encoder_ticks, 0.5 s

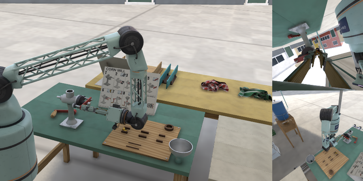R joints 56 68 108 34 93 32, 414 -241 168, 0 100 0, -87 0 50, 17. Torso joints 219. Base. Camera -891 -975 1010, 86 28 -43, 33 -94 5
2690,2824,3278,2430,3107,2413,17,219,0,0,2048

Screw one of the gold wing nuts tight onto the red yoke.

2692,2823,3281,2433,3103,2440,34,219,0,0,2048
